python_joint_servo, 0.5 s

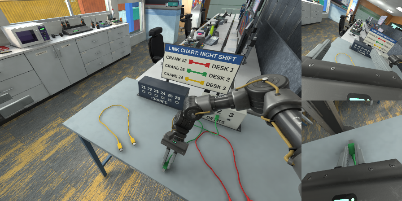R joints 89 26 -120 99 -43 38 -156, 385 -102 872, -58 44 -69, 61 79 0, 17. L joints -11 67 40 143 -41 -14 -72, 468 362 1212, 89 -44 -7, -42 -89 19, 110. Torso joints 747. Base. Camera 135 -8 1453, 76 -7 -64, -10 -100 0
right.servo_j([1.549, 0.453, -2.096, 1.724, -0.743, 0.660, -2.717])
right.gripper.move(0.017)
left.servo_j([-0.200, 1.163, 0.703, 2.499, -0.709, -0.237, -1.248])
left.gripper.move(0.110)
torso.move(0.747)
base.move(0.000, 0.000, 0.000)

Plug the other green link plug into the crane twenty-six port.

right.servo_j([1.564, 0.631, -1.987, 1.831, -0.660, 0.530, -2.403])
right.gripper.move(0.000)
left.servo_j([-0.199, 1.164, 0.701, 2.498, -0.708, -0.237, -1.248])
